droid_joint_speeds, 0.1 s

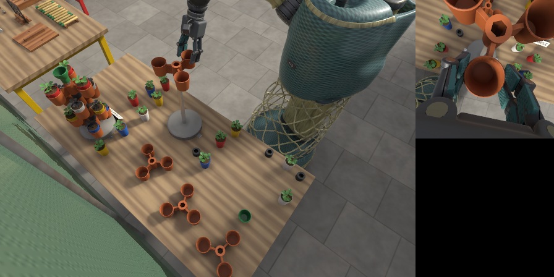R joints 138 46 60 119 108 67 41, 665 -137 441, 32 14 -94, 40 -91 0, 58. Torso joints 579. Base. Camera 958 609 1129, -23 -45 -86, -89 46 0

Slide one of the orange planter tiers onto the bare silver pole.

[-0.03, 0.01, -0.04, 0.04, -0.06, -0.06, 0.03, 0.57, -0.002, 0.000, 0.000, 0.00]
